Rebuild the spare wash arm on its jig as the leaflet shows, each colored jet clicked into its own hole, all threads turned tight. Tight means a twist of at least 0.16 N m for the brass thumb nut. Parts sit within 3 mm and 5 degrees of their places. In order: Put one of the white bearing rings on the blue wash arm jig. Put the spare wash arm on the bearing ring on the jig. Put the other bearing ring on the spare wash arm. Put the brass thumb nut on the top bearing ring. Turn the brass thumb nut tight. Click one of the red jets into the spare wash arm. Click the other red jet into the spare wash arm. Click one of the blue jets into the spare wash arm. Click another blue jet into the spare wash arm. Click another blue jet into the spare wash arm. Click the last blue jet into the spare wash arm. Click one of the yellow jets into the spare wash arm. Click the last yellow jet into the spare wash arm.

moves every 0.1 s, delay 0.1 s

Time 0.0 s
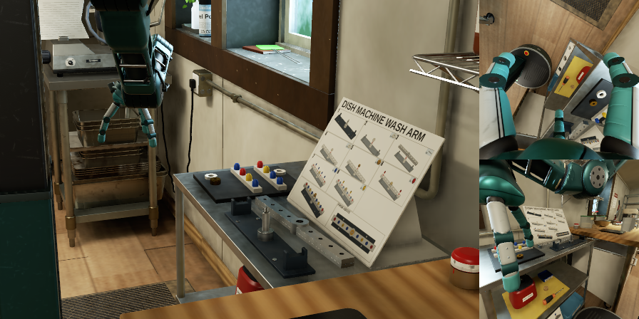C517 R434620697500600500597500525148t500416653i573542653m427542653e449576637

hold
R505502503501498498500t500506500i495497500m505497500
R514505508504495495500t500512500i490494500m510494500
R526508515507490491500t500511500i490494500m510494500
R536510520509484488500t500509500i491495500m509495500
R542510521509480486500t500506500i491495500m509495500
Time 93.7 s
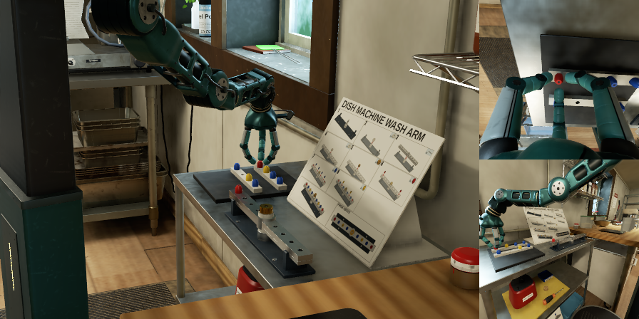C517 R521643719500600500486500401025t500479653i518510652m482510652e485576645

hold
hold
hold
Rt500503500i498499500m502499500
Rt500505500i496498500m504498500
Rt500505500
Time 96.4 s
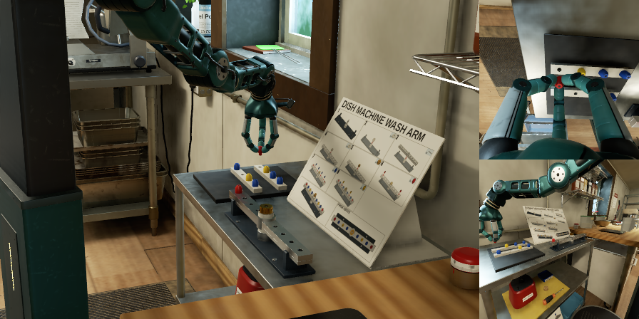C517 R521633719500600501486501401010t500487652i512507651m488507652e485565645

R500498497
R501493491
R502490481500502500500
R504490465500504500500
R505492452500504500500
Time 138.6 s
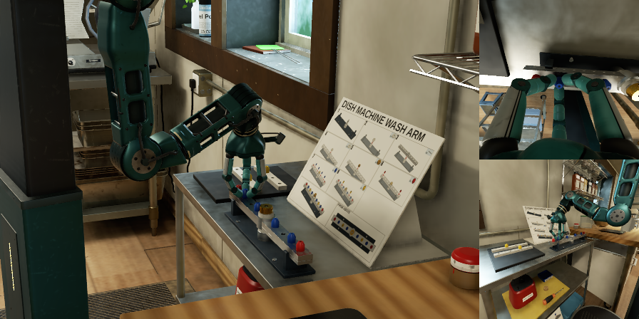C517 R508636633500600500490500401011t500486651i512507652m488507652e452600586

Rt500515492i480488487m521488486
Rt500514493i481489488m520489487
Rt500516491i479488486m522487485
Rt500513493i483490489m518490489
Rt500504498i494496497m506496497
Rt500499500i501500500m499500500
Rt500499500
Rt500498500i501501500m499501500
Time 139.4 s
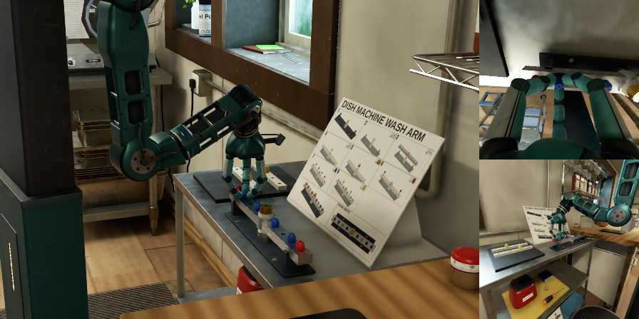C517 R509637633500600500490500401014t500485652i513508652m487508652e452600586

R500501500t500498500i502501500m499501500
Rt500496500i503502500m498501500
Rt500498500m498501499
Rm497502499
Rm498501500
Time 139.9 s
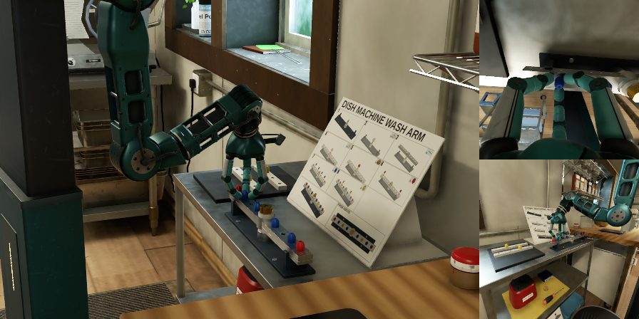C517 R509637633500600500490500401020t500481652i516509652m484509652e452600586

hold
hold
R500498500
R500497500
R500498500t500499500
Rt500498500i501501500m499500500
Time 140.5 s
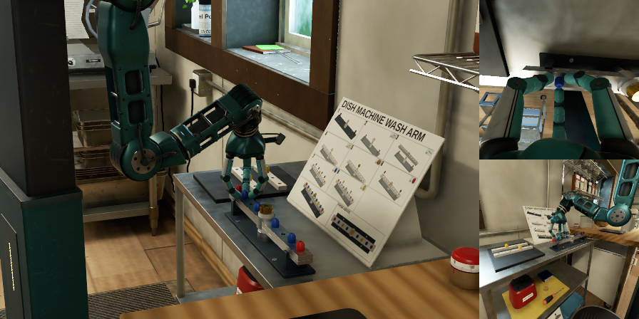C517 R509636633500600500490500401022t500481652i517510652m483510652e452600586

hold
Rt500498501
Rt500501501i499499501m502499501
Rt500504501i497498501m503498501
Rt500505500i496498500m504498500
Rt500506500i495497500m505497500
Rt500506500i495497500m505497500
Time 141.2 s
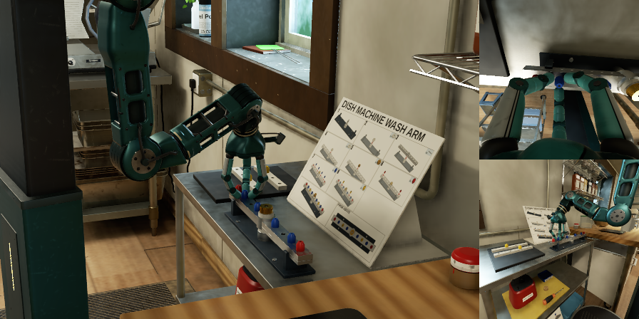C517 R509636633500600500490500401017t500483653i515509653m485509653e452600586

Rt500505500i495497500m505497500
Rt500505497i494496496m507496496
Rt500513492i484491489m517490489
R500500500t500520487i475486481m525486481
R500494500t500521487i474485481m526485480
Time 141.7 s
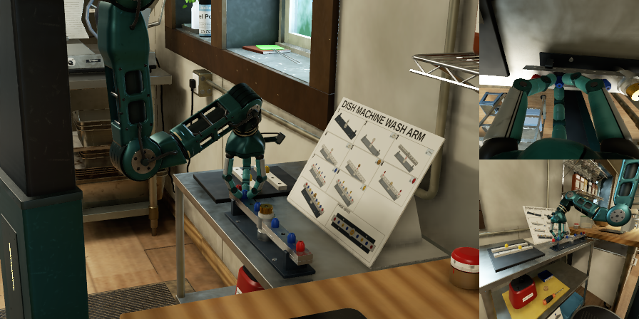C517 R509636633500600500490500401011t500487652i512507652m488507653e452600586

R500489500t500520488
R500487500
R500488500t500519489m525486482
R500493500
hold
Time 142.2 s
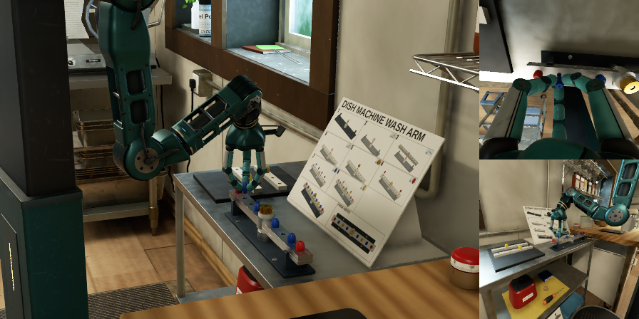C517 R508630633500600500490501401010t500487652i512507652m488507652e454600587

hold
hold
R500506500
R500512500
R500515500
R500516500
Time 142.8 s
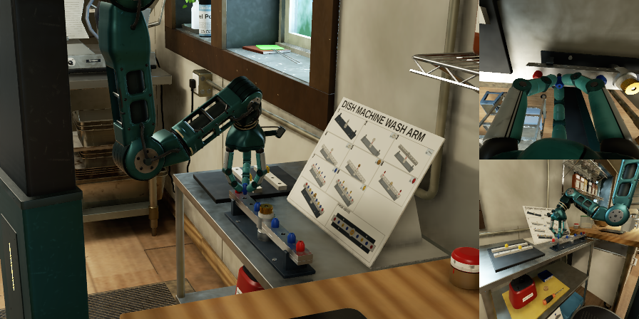C517 R509634633500600500490500401010t500487652i512507652m488507652e452600586

R500515500
R500512500
R500512500
hold
hold
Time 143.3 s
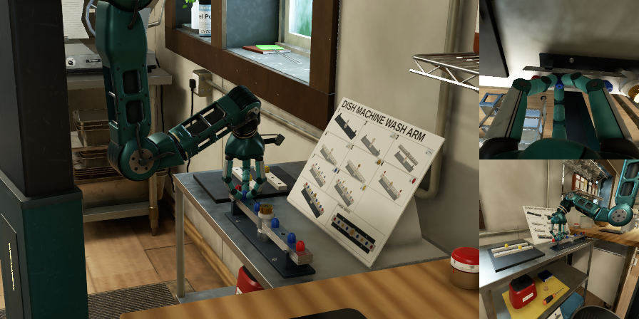C517 R508637633501600501490501401010t500487651i512507651m488507651e451600586

R500505500
R500499500
R500496500
R500495500
R500495500
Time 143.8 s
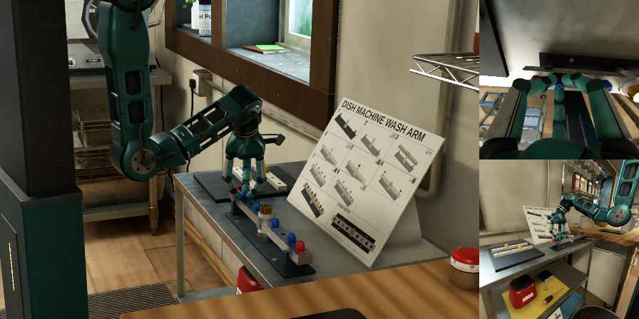C517 R509636633500600500490500401010t500487652i512507652m488507652e452600586

hold
hold
Rt500510495i487492492m514492492
R500495500t500499500i499500500m501500500
R500487500i501500500m499500500
R500479505t500499499i501501499m499501499
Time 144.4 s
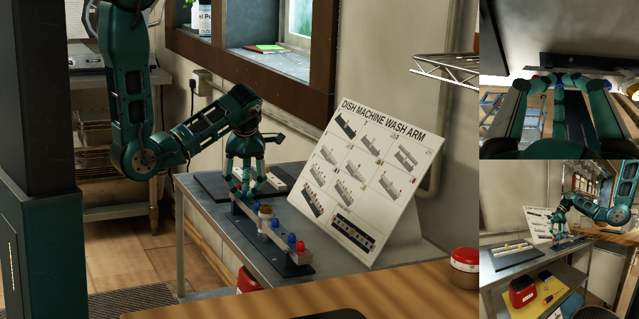C517 R508635633500600500490500401013t500486652i513508653m487508653e452600586

R501480524t500496500i503502500m497502500
R502485546t500494500i505503500m495503500
R503492560t500494501i505503501
R504497565
R503500566
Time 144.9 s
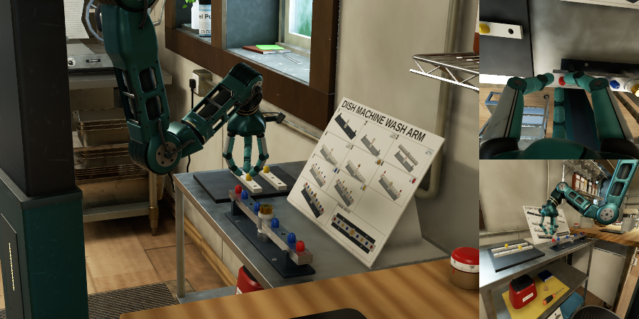C517 R510627654500600500490500400023t500480652i517510652m483510652e465598599

R503503565
R503511560
R503520554
R502523536
R501520516
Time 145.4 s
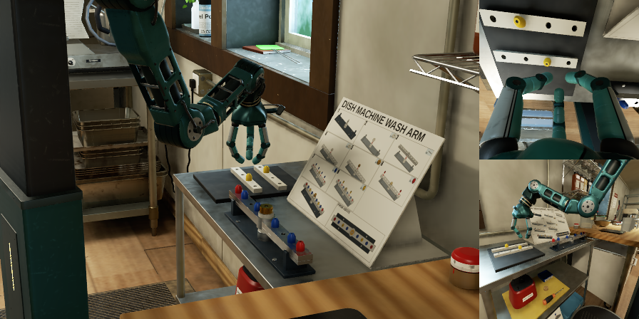C517 R512632687500600499490499401025t500479652i518511653m482510652e473590618

R501513504
hold
hold
hold
R501508501
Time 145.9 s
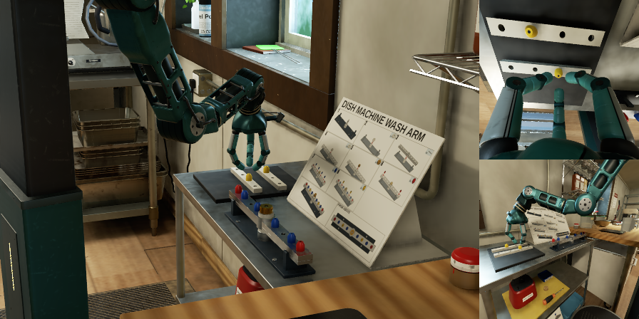C517 R512637689500600500490500401025t500479652i518511653m482510652e473590618

R501515502
R500517501
R500515500
R500510499
hold
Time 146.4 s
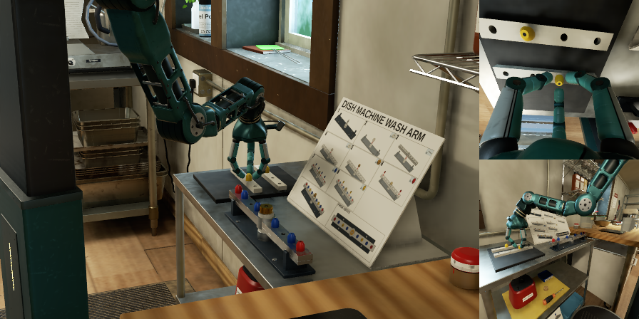C517 R512644689500600500490500401025t500479652i518511653m482510652e473590618

hold
hold
Rt500505500i496497500m503498500
hold
Rt500505500i495497500m503498501
Rt500505500i495497500m504498500
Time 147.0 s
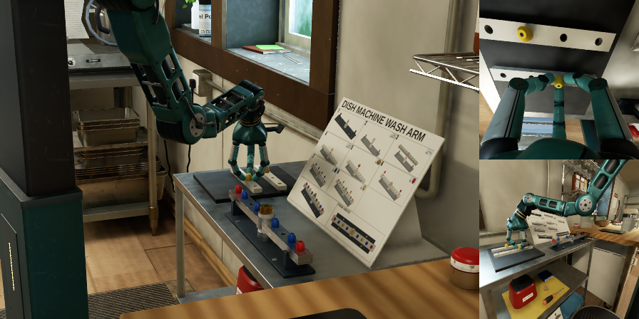C517 R512644689500600501490501401017t500484652i514508653m485509652e473590617

Rt500505500i495497500m504498500
Rt500501500i499499500m501499500
Rt500508495i489494493m511494494
R500499500t500515491i480488486m520488487
R500492500t500521487i474485480m527485480
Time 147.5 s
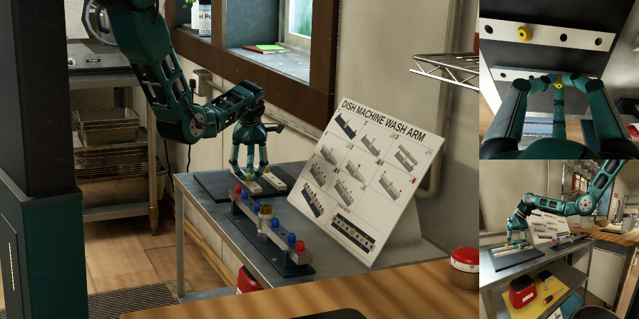C517 R512644689500600500490500401011t500487652i512507652m487508652e473590617

R500483497t500520489i475486482m526485482
R500477480t500519489
R500475460500501500500
R500479446
R500485440500501501500
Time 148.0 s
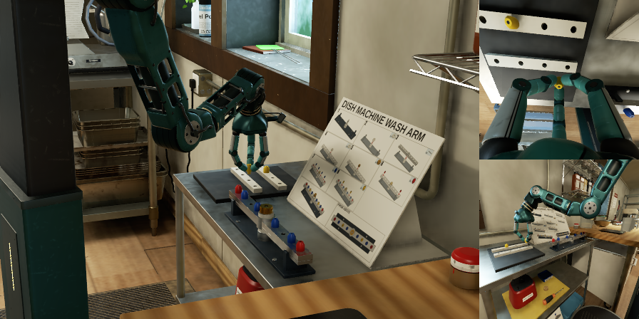C517 R512633674501600501489501401010t500487651i511506652m487507652e469595608

R500490438499502501500
R501491438
R501492439499501500500
R500493439
R500496440499501500500
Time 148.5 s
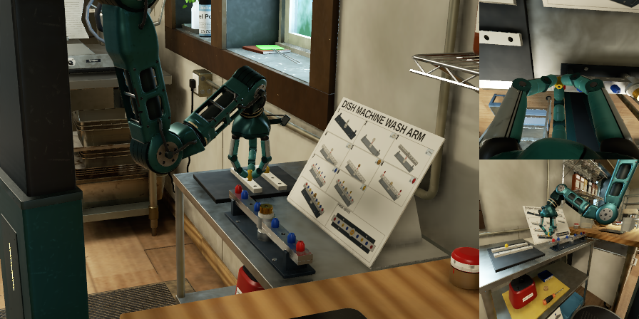C517 R512628641501600502487502401010t500487651i511506652m487507652e459600591

R501501445
R500507461499501501500
R500510478
R501508491
hold
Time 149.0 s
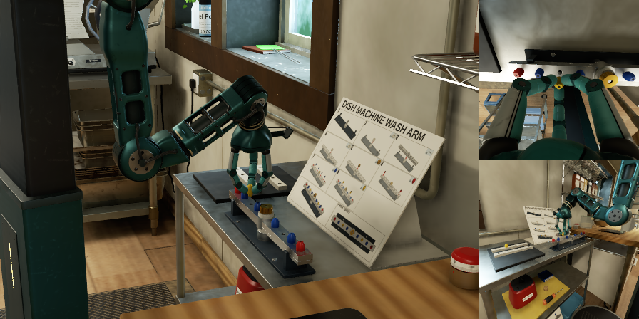C517 R512630623500600501485501401010t500487651i511506652m487507652e452600585

hold
hold
R501505501
R501511501
R501515501
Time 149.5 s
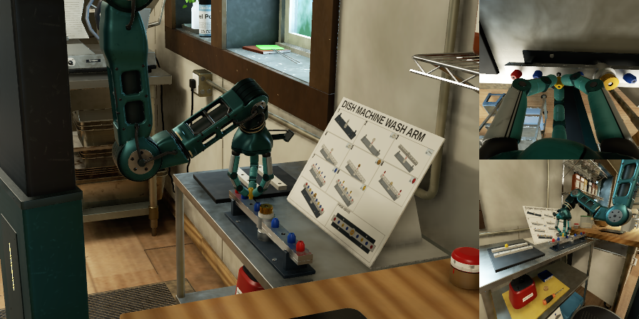C517 R512633623500600501486501401010t500487651i511506652m487507652e452600585

R501515501
R500515500
R499513499
R499512499
R500510500
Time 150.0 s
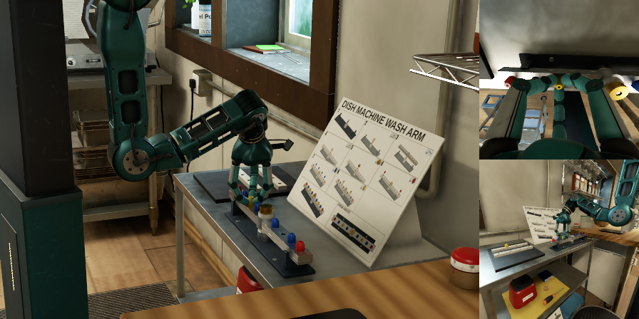C517 R512637623501600502485502401010t500487651i511506651m487507651e450600585

R500504500
R500498500
R500496500
R500495500
hold
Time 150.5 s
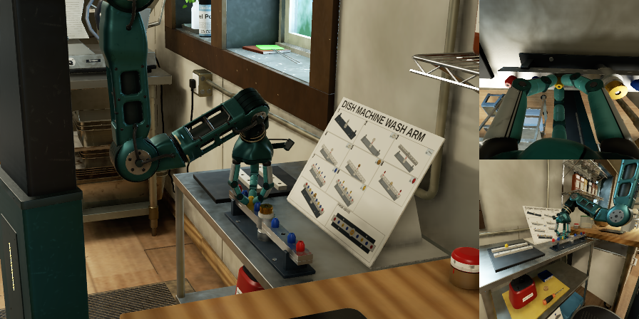C517 R512636623500600501485501401010t500487651i511506652m487507652e451600585

R500496500
hold
hold
Rt500510495i487492492m514492492
R500495500t500499500i499500500m501500500
R500487500i501500500m499500500
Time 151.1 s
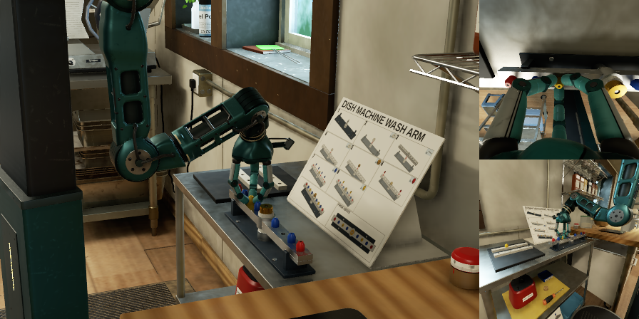C517 R512636623500600501485501401011t500487652i512507652m487508652e451600585

R500479504t500499499i501501499m499501499
R503481523t500496500i504503500m497502500
R506485546t500494501i506504501m496503501
R508491559t500494501
R509497564500499500500
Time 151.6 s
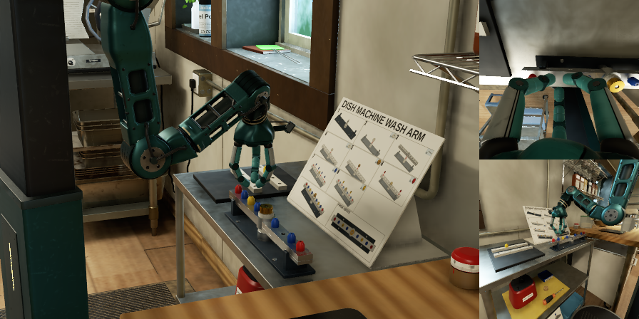C517 R514627637500600501485501401020t500482652i516509652m484510652e462599592

R509500566i502501500
R508500565m499501500
R508500564501499500500
R509500564
R510501564
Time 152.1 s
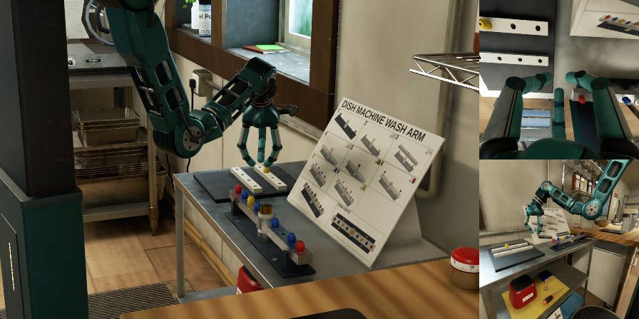C517 R519626672500600500487500401026t500479652i518511653m482511653e476591613

R510504563501499499500
R508512559
R507520552
R505522534
R503520516
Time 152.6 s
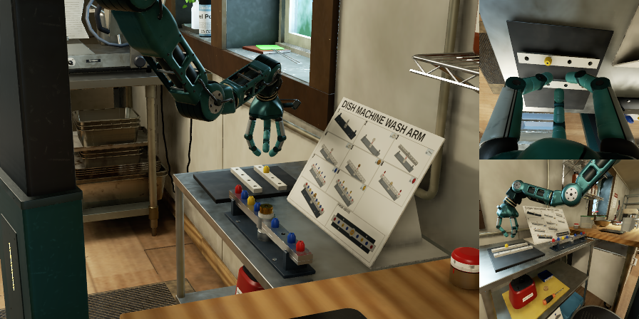C517 R524632704500600500488500401026t500479652i518511653m482511653e484576634

R502514505
hold
hold
hold
R500501499
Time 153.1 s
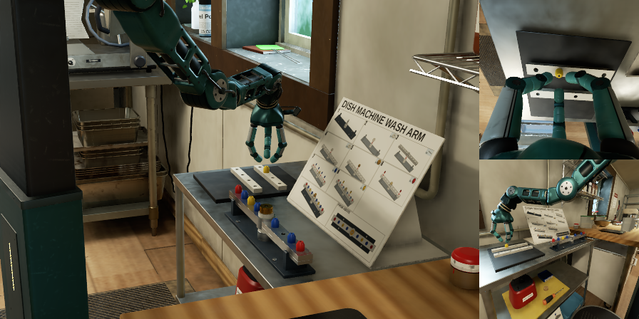C517 R525636707500600501488501401026t500479652i518511653m482511653e485575635

hold
R500504500
R501511501
R501516501
R500517500
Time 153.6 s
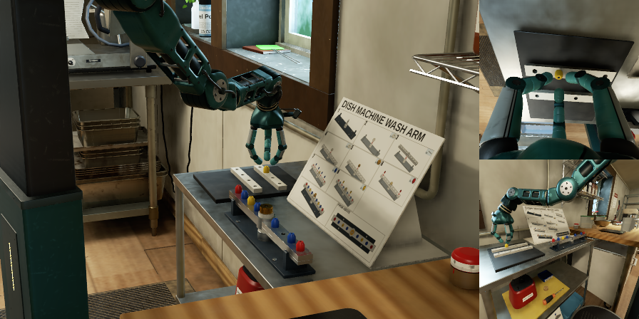C517 R525640707500600501488501401026t500479652i518511653m482511653e485574635

R500514500
hold
R500501500
hold
hold
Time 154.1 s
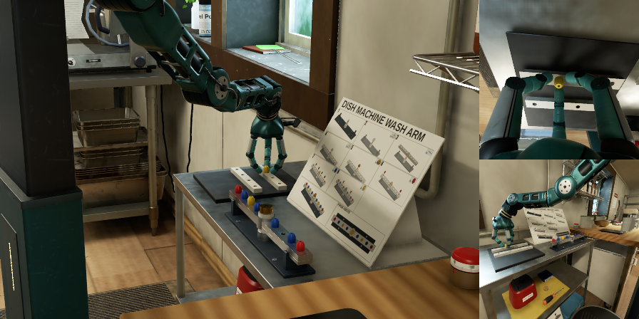C517 R525645707500600501488501401026t500479652i518511652m482511653e486574636

Rt500504500i496498500m505497500
R500500500500499500500
Rt500504500i496497500m505497500
Rt500504500i495497500m505497499
Rt500504500m505497499
Rt500499500i498499500m501499500
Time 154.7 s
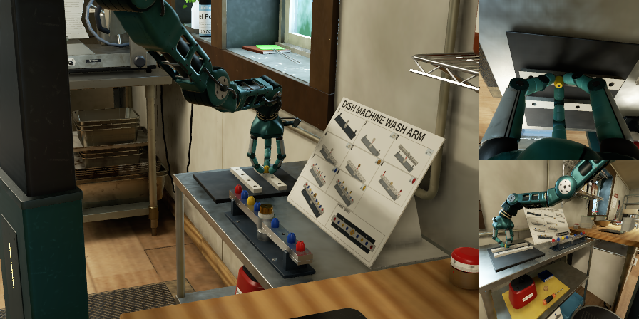C517 R525644707500600501489501401015t500484653i514508653m487508653e486573636

Rt500507496i490494494m510494494
R500499500t500515492i481489487m520488487
R500491500500501500500t500521488i474485481m527485480
R500483496i476486482
R501480481500505500500m525485482
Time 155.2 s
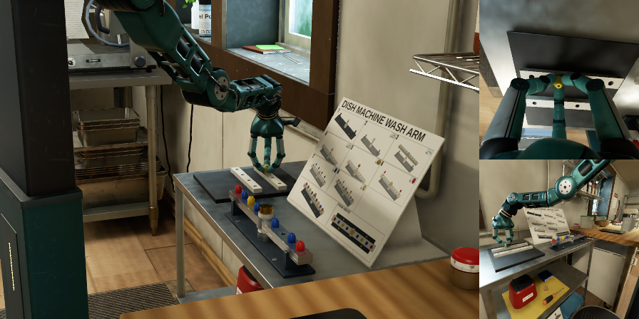C517 R525642707500600501488501401011t500485651i512507652m489506652e485575634

R501481465500509500500i476486483
R501484452500511500500
R502489442499514501500
R502493437499516501500
R502495436499516500500
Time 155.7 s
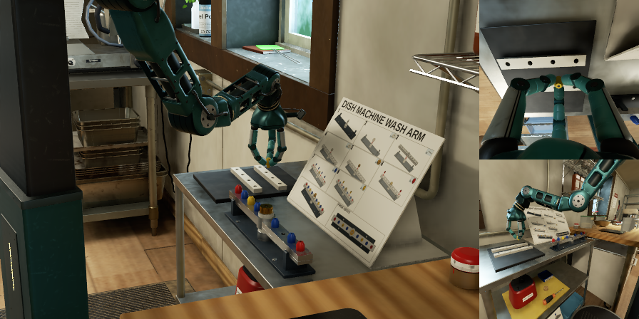C517 R525633683500600502469502405010t500485651i511507651m489506652e476591614

R502495435499516500500
R502495435499516501500
R503496435499516501500
R503496435499516500500
R502496435499516500500
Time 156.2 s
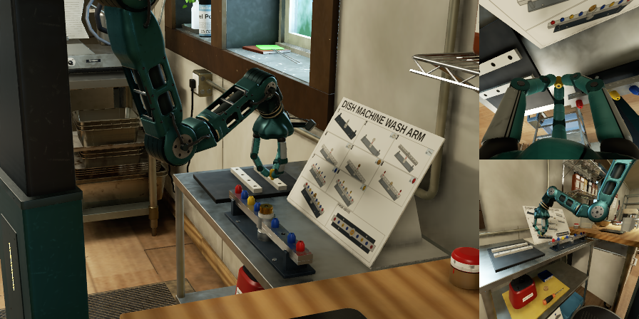C517 R526630648501600502442502419010t500485651i511507651m489506652e465598595

R502495435498516501500
R502495435498516501500
R503496435499516500500
R503496435499516500500
R502496435499516500500
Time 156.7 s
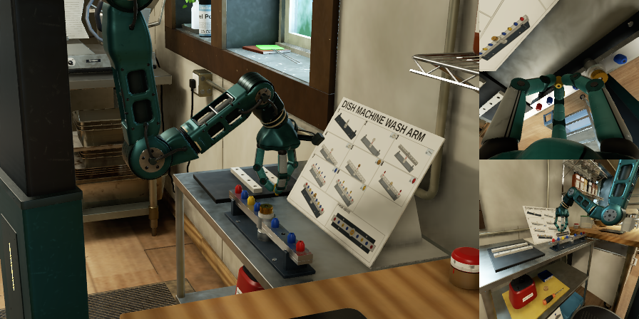C517 R527627612501600502420501440010t500485651i511507651m489506652e455600586

R502498436499515500500
R502502438499515500500
R502507450498512500500
R502512468498508501500
R501511484499504500500
